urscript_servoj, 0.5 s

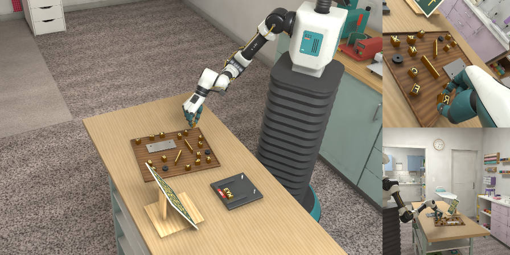R joints 0 32 111 16 -74 27, 444 -387 73, 1 0 -100, 96 -27 1, 7, tips 15 30 124, 15 61 126, 7 45 63, -10 42 57, -22 41 51. Torso joints 434. Base. Camera 1801 246 1204, -71 -34 -61, -46 89 4
servoj([-0.0071, 0.5498, 1.9450, 0.2872, -1.2887, 0.4722])
rq_move(235)
set_thumb([0.015, 0.030, 0.124])
set_index([0.015, 0.061, 0.126])
set_middle([0.007, 0.045, 0.063])
set_ring([-0.010, 0.042, 0.057])
set_little([-0.022, 0.041, 0.051])
set_torso([0.434])
set_base([0.000, 0.000, 0.0000])

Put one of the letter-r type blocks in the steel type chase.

servoj([0.4756, 0.1031, 1.4167, -0.3780, -1.4469, 0.8104])
rq_move(255)
set_thumb([0.018, 0.058, 0.113])
set_index([0.021, 0.033, 0.114])
set_ring([-0.010, 0.042, 0.056])
set_little([-0.022, 0.042, 0.051])
set_base([0.000, 0.000, -0.0005])
